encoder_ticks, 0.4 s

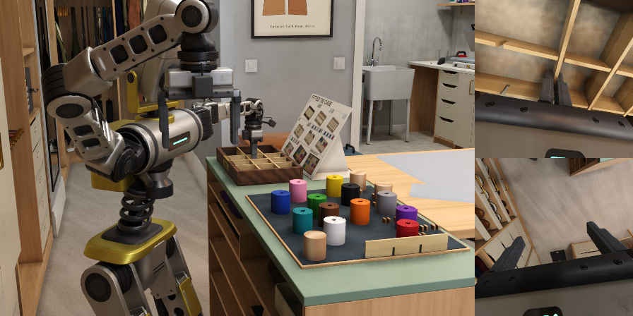R joints 163 51 -139 72 -56 115 -115, 379 -414 390, 0 0 -100, 81 59 0, 110. L joints 99 114 -97 42 -93 88 -37, 18 780 42, 1 0 -100, 58 -81 1, 4. Torso joints 427. Base. Camera 816 -1290 602, -38 89 -24, 92 39 -1
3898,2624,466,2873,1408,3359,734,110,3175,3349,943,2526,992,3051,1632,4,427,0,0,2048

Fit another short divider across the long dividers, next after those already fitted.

3898,2624,466,2872,1408,3359,734,110,3177,3351,940,2529,992,3049,1634,18,427,0,0,2048
